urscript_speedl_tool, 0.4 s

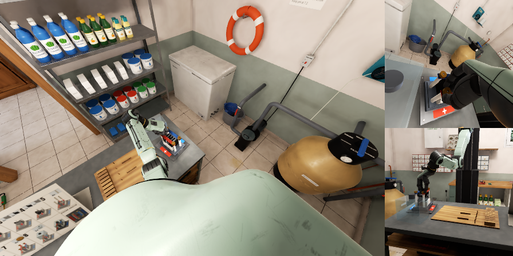R -230 780 508, 0 100 0, 98 0 22, 15, tips 20 39 148, 31 74 150, 8 72 149, -14 52 67. Base. Camera 940, 0 82 58, 100 0 0

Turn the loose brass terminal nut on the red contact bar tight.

speedl(in_tool([0.000, -0.002, 0.001, 0.00, 0.00, -0.11]), a=5)
rq_move(219)
set_thumb([-0.006, -0.043, 0.013])
set_index([0.004, 0.023, 0.007])
set_middle([0.000, 0.018, 0.008])
set_ring([0.000, 0.000, 0.000])
set_base([0.000, 0.000, 0.000])
